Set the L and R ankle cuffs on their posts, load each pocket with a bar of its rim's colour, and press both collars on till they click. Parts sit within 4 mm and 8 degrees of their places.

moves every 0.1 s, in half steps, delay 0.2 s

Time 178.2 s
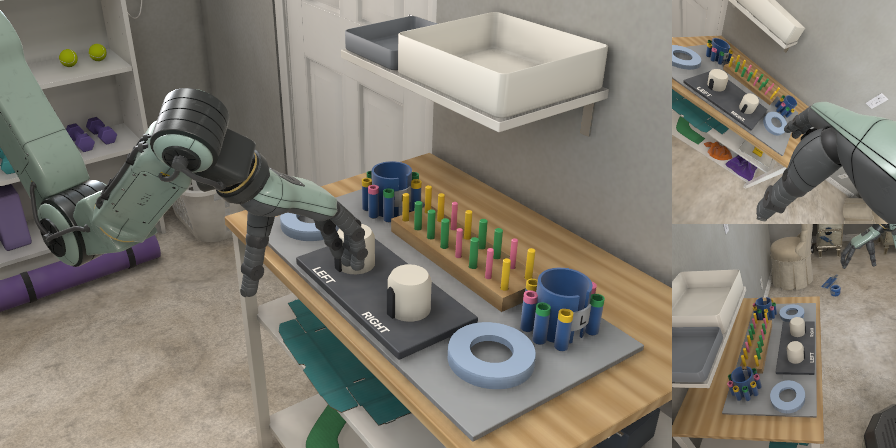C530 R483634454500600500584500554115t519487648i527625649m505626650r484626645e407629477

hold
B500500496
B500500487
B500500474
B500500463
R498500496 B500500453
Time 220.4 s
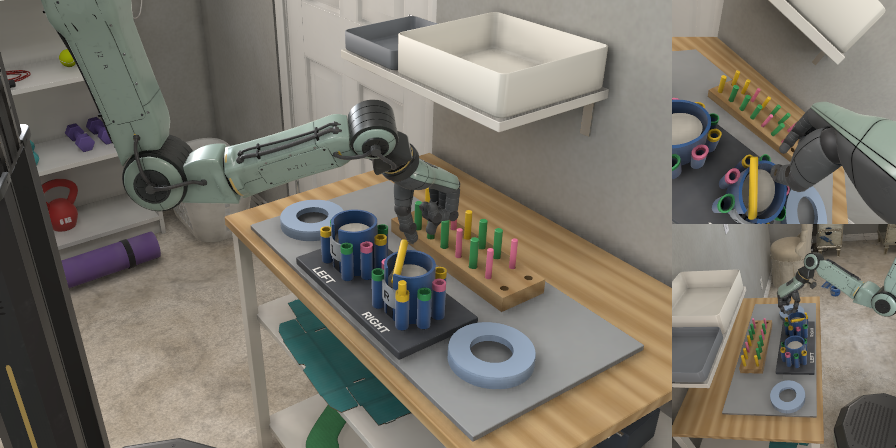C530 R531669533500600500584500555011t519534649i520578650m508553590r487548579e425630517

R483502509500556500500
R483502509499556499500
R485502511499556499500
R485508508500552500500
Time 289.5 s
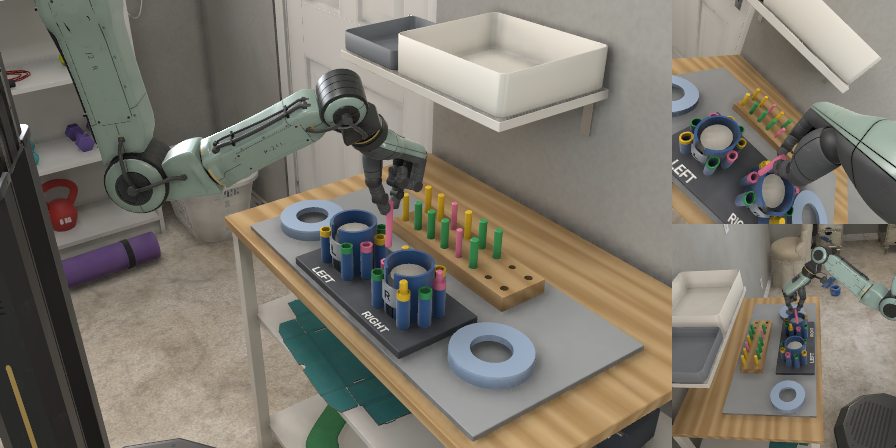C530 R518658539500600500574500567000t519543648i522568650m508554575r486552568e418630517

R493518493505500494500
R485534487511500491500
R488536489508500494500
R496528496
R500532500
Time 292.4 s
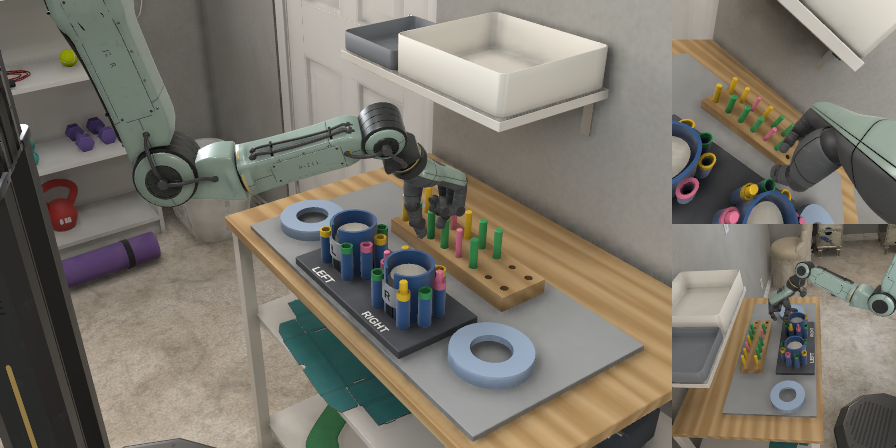C530 R540674546501600502582498557013t519534649i521579651m508552585r486549577e429629519

R572528528497510500500r500500501
R542546516499506499500t500502500
R516546506500504497500
R503534500t500506499i500496499m500500499r500500499
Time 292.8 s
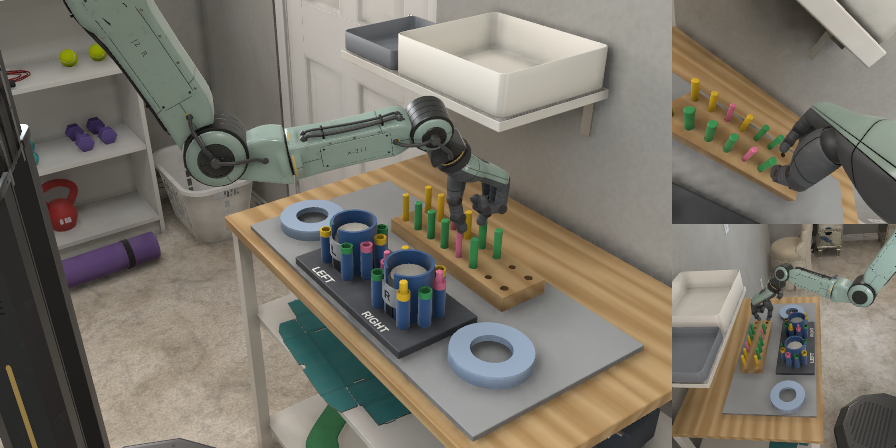C530 R558678553499600500587501549012t519534649i521579650m508552589r486549579e448622523

R497528497t500501500i500498500m499500500r500500501
R499526499t500503499r501500500
R500516500t501506498i501495499m500500498r500500498
Rt500498500i500500501m500500501r500499500
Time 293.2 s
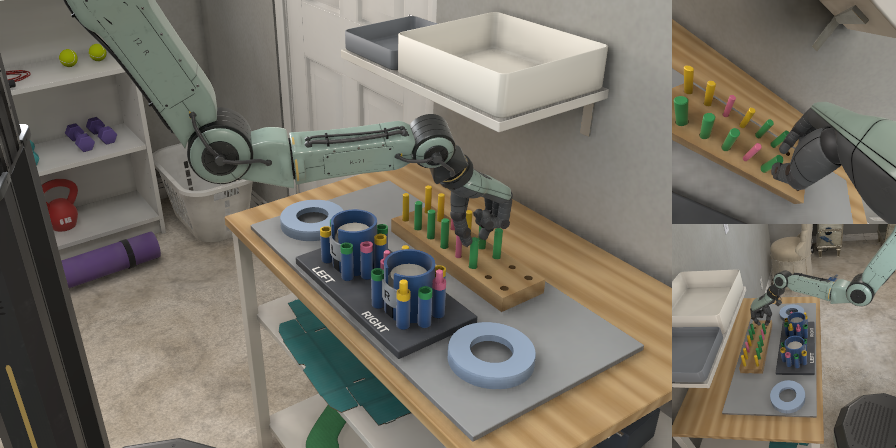C530 R559686554500600500588500548008t520538648i521577649m508552589r486548580e450622523

Rt500501500i500498500m501500500r499500500
R499500499t499495502i499502501m500500502r500500501
Rt500497501
hold
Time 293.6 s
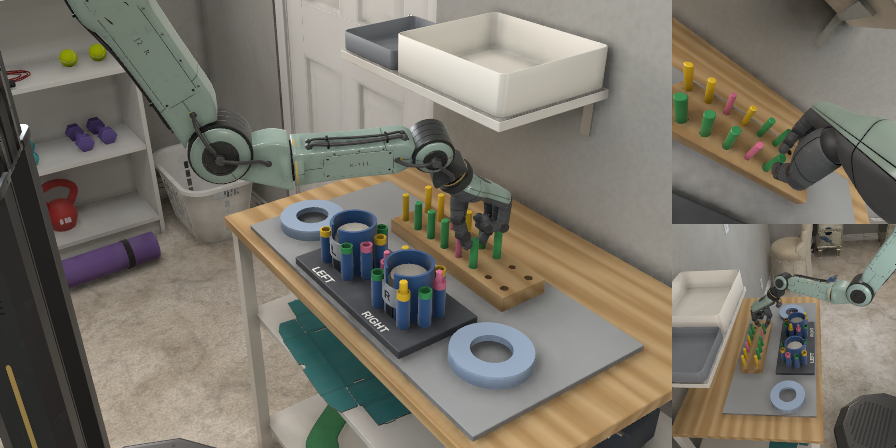C530 R559687554500600500588500548006t520539648i521575650m508552589r486548579e450622523

Rt500502500i500498500
R500502500t500506500i501494500
hold
Rt500505500i501494500
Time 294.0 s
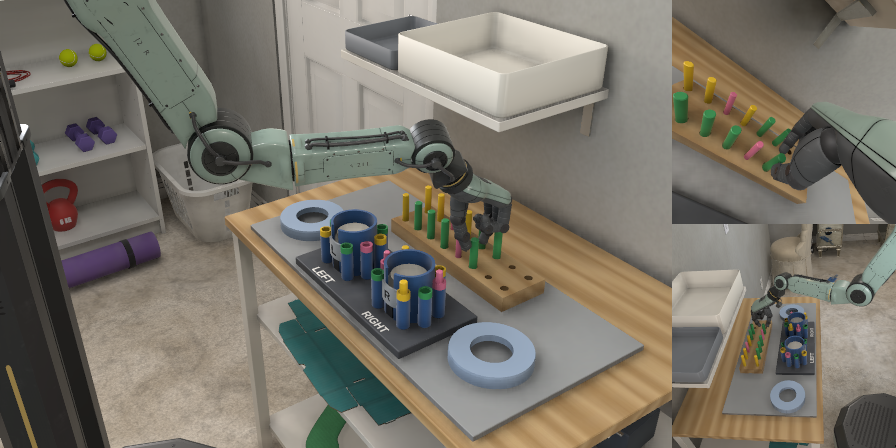C530 R559687554500600500588500548008t520537649i521575650m508552590r487548579e450622523

R501500501t500502499i500497499
Rt501507497i501492497m500500498r500500499
Rt501512496i502488496m500499496r500500496
Rt501513496i502488496
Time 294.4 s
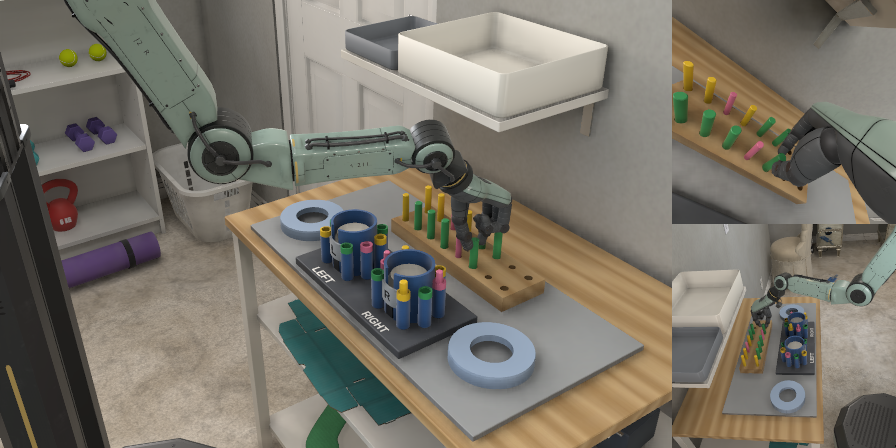C530 R559687554500600500588500548003t519540649i521572651m508552590r487548579e450622523

Rm500500496r500500496
R499494499m500500496r500500497
R499484499m500500496r500500497
R500462500m500500496r500501497
